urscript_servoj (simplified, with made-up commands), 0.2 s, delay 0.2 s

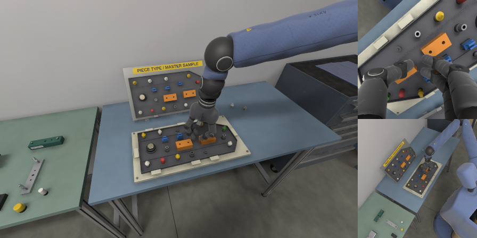R joints 114 36 -112 130 -67 8 120, 583 -103 77, 3 8 -100, 45 89 8, 15, tips 0 -19 177, 15 18 178, -15 18 178. Torso joints 638. Head -2 43. Camera 139 -8 593, 73 -2 -68, -3 -100 0
servoj([1.9941, 0.6220, -1.9599, 2.2715, -1.1739, 0.1422, 2.0957])
rq_move(231)
set_thumb([0.000, -0.019, 0.177])
set_index([0.015, 0.018, 0.178])
set_middle([-0.015, 0.018, 0.178])
set_torso([0.638])
set_head([-0.0265, 0.7497])

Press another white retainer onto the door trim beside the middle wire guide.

servoj([2.0075, 0.7383, -2.0181, 2.1417, -1.2020, 0.1706, 1.8474])
set_thumb([0.000, -0.019, 0.176])
set_middle([-0.015, 0.017, 0.178])
